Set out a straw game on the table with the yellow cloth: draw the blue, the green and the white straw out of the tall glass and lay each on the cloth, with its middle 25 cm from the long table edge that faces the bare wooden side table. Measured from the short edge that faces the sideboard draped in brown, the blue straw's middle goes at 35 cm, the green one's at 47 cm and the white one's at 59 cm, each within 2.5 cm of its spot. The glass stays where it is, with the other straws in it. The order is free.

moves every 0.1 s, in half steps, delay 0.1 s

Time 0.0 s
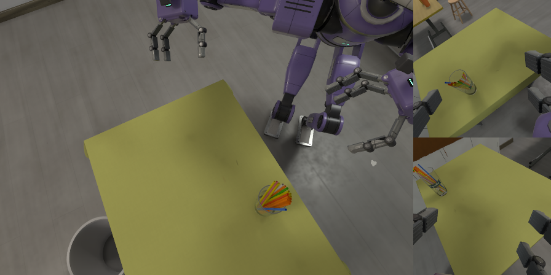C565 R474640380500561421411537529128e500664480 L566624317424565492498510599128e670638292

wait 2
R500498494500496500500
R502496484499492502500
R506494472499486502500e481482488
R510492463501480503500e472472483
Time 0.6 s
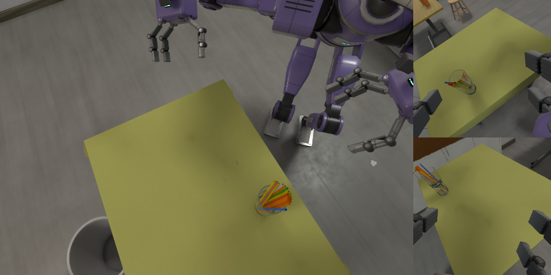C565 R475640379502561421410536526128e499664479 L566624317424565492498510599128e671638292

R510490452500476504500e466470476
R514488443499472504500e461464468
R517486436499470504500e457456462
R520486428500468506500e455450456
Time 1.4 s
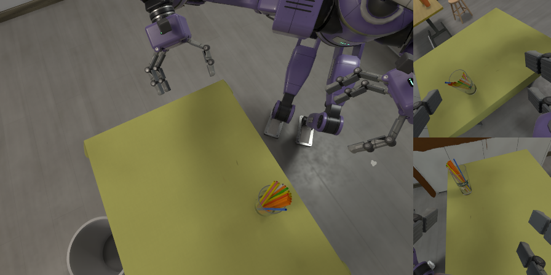C565 R482635352532562429406530484128e481644463 L566624317424565492498510599128e671638293

R529498408499466508500e466426427
R528502408499470508500e475424421
R528504408496472509500e482426420
R525508409497476512500e490424417
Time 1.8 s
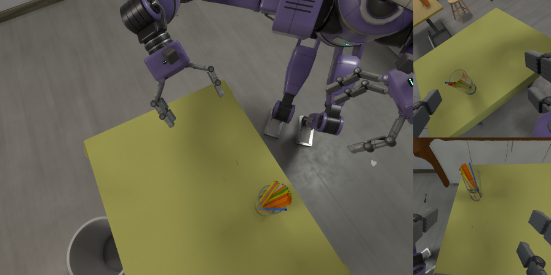C565 R488635332546565439412525460128e474628446 L566624317424565492498510599128e670638292

R521510409497478514500
R517514412497480514500
R513514417496484516500
R507514421495486517500
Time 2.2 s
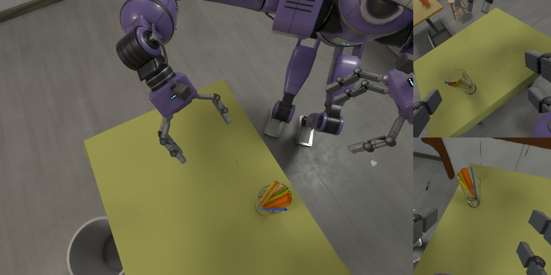C565 R492637312550568447419516444128e473611427 L566624317424565492498510599128e670638292

R503512426495488519500
R502510430494490521500e527444431
R499508437494492521500e530446439
R497502443492492520500e530456445
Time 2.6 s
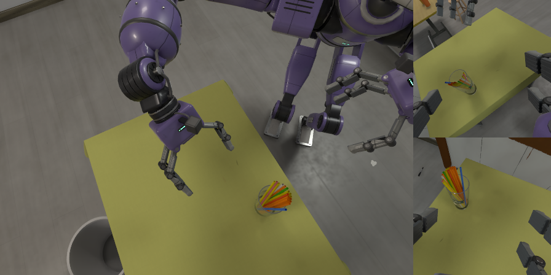C565 R494640296546574450424504435128e478597410 L566624317424565492498510599128e671638292

R496502451495494519500e529464453
R493500457495494517500e529468460
R495498464494496515500e524474466
R496498471496496511500e518484475
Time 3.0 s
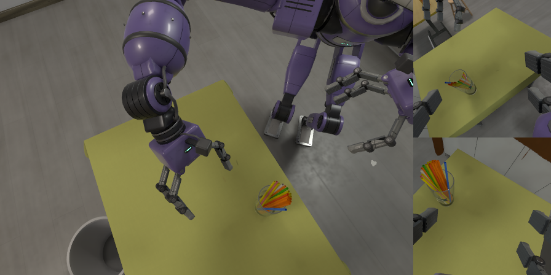C565 R493640285538578450429490431128e484589398 L566624317424565492498510599128e670638292

R497498480496498509500e514486482
R498498489
R500498496499500504500
hold
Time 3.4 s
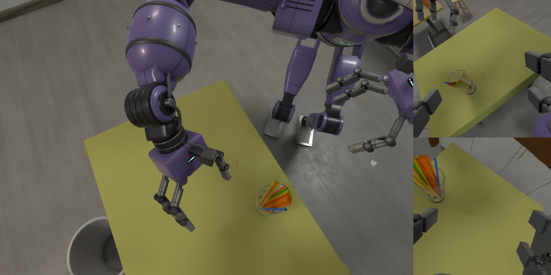C565 R492640280534579448431484430128e487586394 L566624317424565492498510599128e671638293

R500500500500500500500
hold
hold
R500498500 L500498500
Re500508500 Le491502494
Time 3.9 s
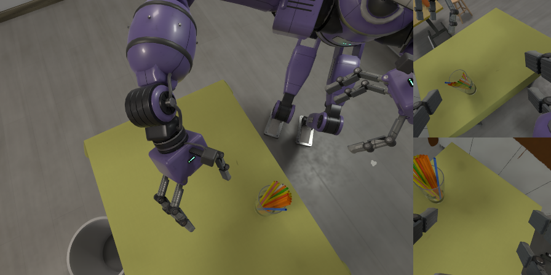C565 R492640280533579448431483430128e488586394 L566624317424565492498510599128e671638293

R500498500e499518502 L500498500e487504489
Re497526503 Le482506485
R500496500e497530503 Le481508484
Re496532500 Le479510483
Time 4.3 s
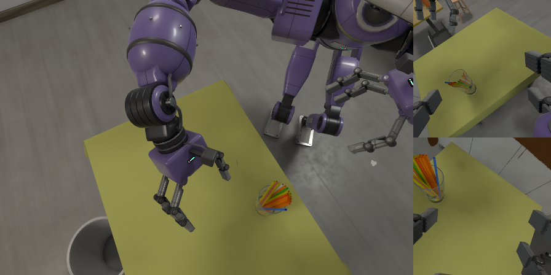C565 R492640280533579448431483430128e487589394 L566624317424565492498510600128e668639291

Re496534499 Le478508485
R500500500e496532499 Le480508486
R500502500e499528497 L500500500e484508487
Re499522497 L500502500e488506491
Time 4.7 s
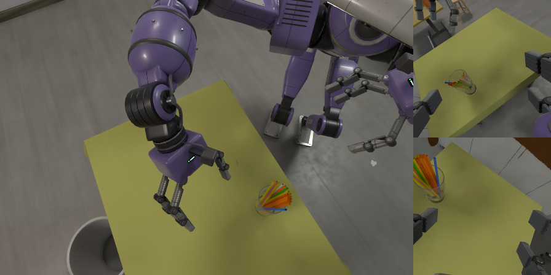C565 R492640280533579448431483430128e486596394 L566624317424565492498510599128e664642287

R500502500 Le493504495
R500500500
hold
hold
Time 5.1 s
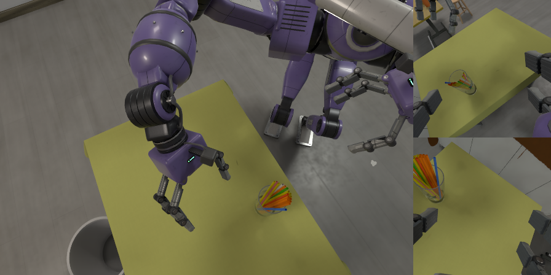C565 R492640280533579448431483430128e486600394 L566624317424565492498510599128e662642286

hold
R513498494 L486506497504492501500
R527492491502500501500 L472512494509482504500
R537490489503498503500 L465518491513474505500
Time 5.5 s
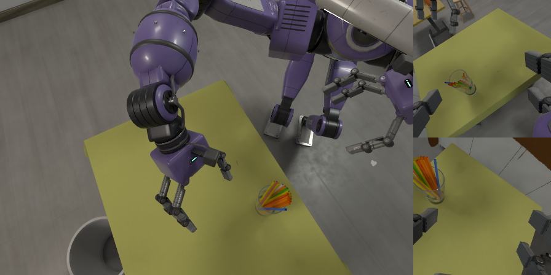C565 R494639279534579449431484430128e487599394 L564625317424564490494508600128e662642286

R541494488 L461526489516472504500
R547500489502500501500 L456534487516470504500
R547508489504500501500 L454542486515466506500
R548514487503498503500 L453550488517466507500
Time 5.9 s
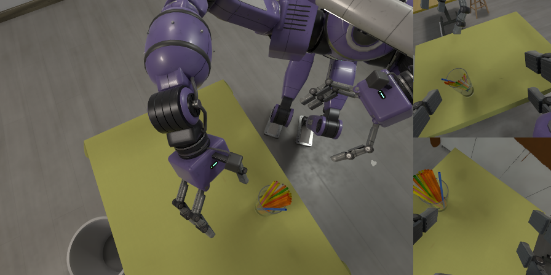C565 R503638277533581450431484429128e490596391 L555631314425564481472496596128e655643285

R550520487e508496484 L453556488517466507500
R547526489502498501500e501506486 L456562487516468504500
R543530489502500501500e502504484 L459562488514470503500
R537530489502500501500e502506484 L463560490513474505500
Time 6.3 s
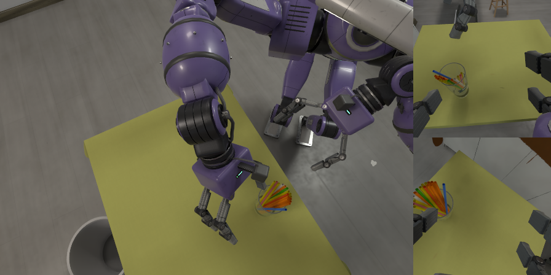C565 R514643274532582453433484428128e492594388 L545644312429564470449483584128e646647285

R532526491e500510485 L471552493511480504500
R517518496e497508492 L484532496506488502500
R504504500500500500500e499502497
Re498502499
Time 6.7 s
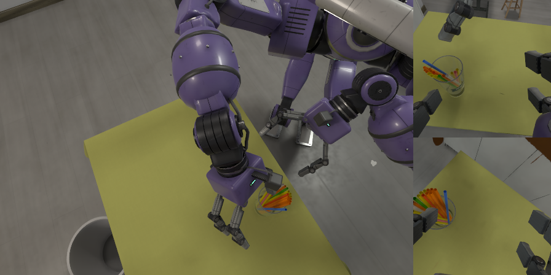C565 R519648272531583453433484428128e493596385 L540653310432565465439477576128e640653286

R502500501 L500500500
hold
hold
hold
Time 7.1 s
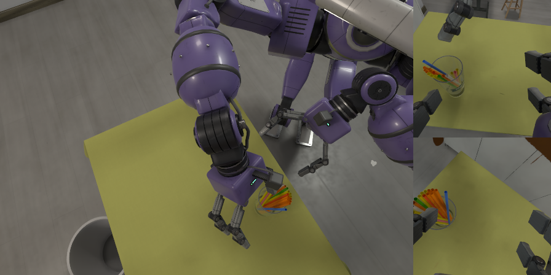C565 R519648272531583453433484428128e492596385 L540653310432565465439477576128e640653286

R515540500509498495500 L492522488505500493500
R530578499516494487500 L483542478511500489500
R532584500514494486500 L480548475510500491500
R525562503508498490500e505506481 L482536480507500494500
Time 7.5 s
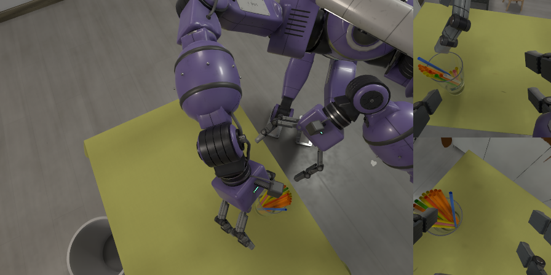C565 R523658272537584460434494425128e493598381 L538659307435570469438476575128e639655286

R518536509504500495500e507496492 L487524489
R513522511 L491514490
R507512509 L489508489
R508504507 L488500491
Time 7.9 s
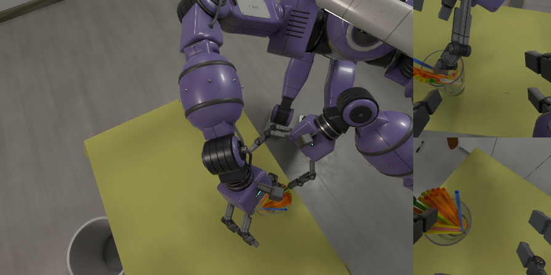C565 R527666274540584463434498425128e493599379 L535663304437572470437476574128e639659286

R510500508e493504506 L493498495
R510502508 L497498497
R506500507 L499496497
R503494503e495506502 L500492500
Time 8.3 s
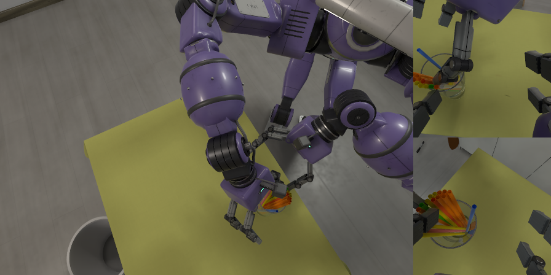C565 R529666275540584463434498425128e492599380 L533663303437572470437476574128e638659286

R504480501 L504478501
R506468502 L507466503
R510452502 L509454504
R514444501e505490504 L509446506
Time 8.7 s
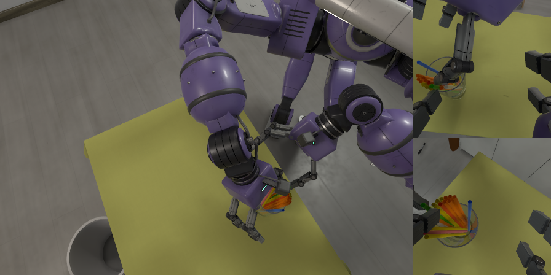C565 R530661276540584463434498425127e492599381 L535658304437571470437476574128e637656286

R517434500e504492501 L509434506
R517434500e509488499 L508432507
R511456498 L506456507
hold
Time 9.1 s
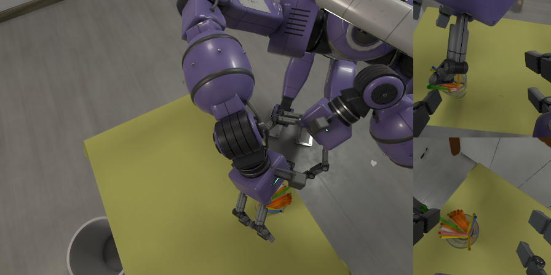C565 R533647276540584463434498425127e494596382 L536644305437571470437476574128e635647286

L499500497
R500502500
hold
L500500500
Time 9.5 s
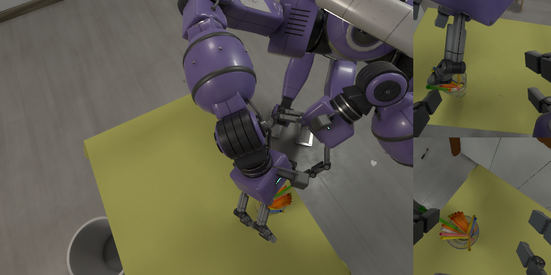C565 R533647276540584463434498425127e494596382 L537643305437571470437476574128e635646286

hold
R504482500 L504482500
R516446504 L516446502
R521424506e515482500 L521424506
